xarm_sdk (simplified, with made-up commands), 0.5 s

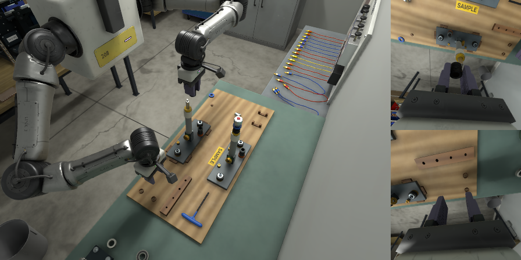R 425 -275 160, 0 1 -100, 0 -100 -1, 40. L 407 14 314, 1 0 -100, 0 -100 0, 24. Base. Camera 754 -534 865, -33 54 -77, 86 51 -1
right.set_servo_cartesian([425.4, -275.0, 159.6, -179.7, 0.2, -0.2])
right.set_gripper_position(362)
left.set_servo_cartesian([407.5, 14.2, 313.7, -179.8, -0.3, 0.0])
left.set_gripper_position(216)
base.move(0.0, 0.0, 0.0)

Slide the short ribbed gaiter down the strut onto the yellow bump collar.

right.set_servo_cartesian([425.0, -275.2, 159.5, -179.6, 0.3, -0.1])
left.set_servo_cartesian([393.7, -1.3, 306.6, -179.9, -0.1, -0.1])
left.set_gripper_position(114)
base.move(0.0, 0.1, 0.0)
